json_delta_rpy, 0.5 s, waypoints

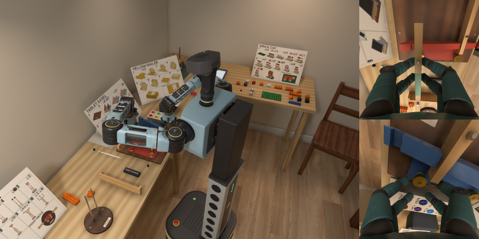R 417 -178 51, 15 -21 -97, 81 59 0, 40, tips 19 -27 131, 19 29 131, -19 20 131, -19 -20 131. L 484 119 162, 4 1 -100, -97 -26 -4, 5, tips 19 9 130, 19 -12 131, -19 -12 130, -19 9 130. Base. Camera -407 903 1212, 43 -64 -64, -82 -57 1

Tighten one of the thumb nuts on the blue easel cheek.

{"right": {"position": {"x": -10.0, "y": -3.2, "z": 0.2}, "rotation": {"roll": 0.0, "pitch": 0.1, "yaw": -34.2}, "grip": 0.30, "thumb": {"thumb_x": 0.0, "thumb_y": 2.3, "thumb_z": 0.5}, "index": {"index_x": 0.0, "index_y": -4.3, "index_z": 0.0}, "middle": {"middle_x": 0.0, "middle_y": 4.0, "middle_z": 0.0}, "ring": {"ring_x": 0.0, "ring_y": -4.1, "ring_z": -0.4}}, "left": {"position": {"x": 0.0, "y": 0.0, "z": 0.1}, "grip": 0.00, "thumb": {"thumb_x": -0.6, "thumb_y": -27.5, "thumb_z": -17.6}, "index": {"index_x": -1.0, "index_y": 41.0, "index_z": -32.0}, "middle": {"middle_x": -1.0, "middle_y": 39.0, "middle_z": -30.0}, "ring": {"ring_x": -1.0, "ring_y": -38.0, "ring_z": -31.0}}}
